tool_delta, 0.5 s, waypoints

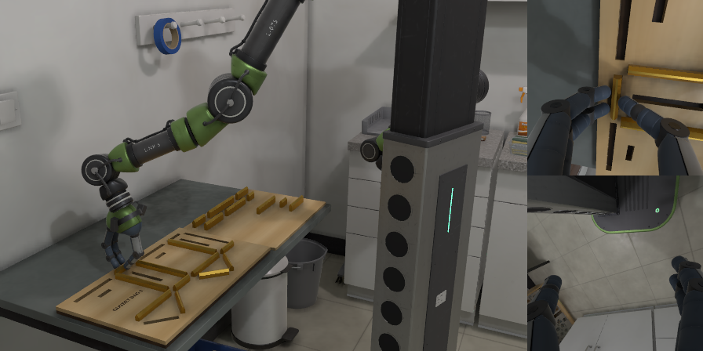R 431 680 1596, 19 96 -20, -65 28 70, 126, tips 0 -75 146, 12 74 147, -12 74 147. L -344 641 1251, -12 99 6, 88 13 -45, 9, tips 0 12 145, 12 -14 146, -12 -13 146. Base. Camera 1484, 0 32 95, 100 1 0

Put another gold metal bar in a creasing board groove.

R500500500i500500500m500500500 L572504476500500500506t500503500i500499500m500498500 B500500500
